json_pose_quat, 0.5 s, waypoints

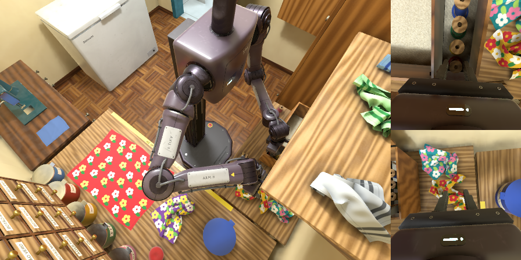R 488 -257 1014, 50 0 -87, 0 -100 0, 37. L 461 -15 935, 27 0 -96, 0 -100 0, 36. Base. Camera 341 -485 1879, -28 31 -91, 79 62 -4
{"right": {"position": [0.488, -0.257, 1.014], "rotation": [0.000, -0.966, 0.000, -0.260], "gripper": 0.037}, "left": {"position": [0.461, -0.015, 0.935], "rotation": [0.000, -0.991, 0.000, -0.137], "gripper": 0.036}, "base": [0.000, 0.000, 0.000]}

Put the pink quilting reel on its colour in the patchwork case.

{"left": {"position": [0.454, 0.007, 0.989], "rotation": [0.003, -0.989, -0.012, -0.148]}}
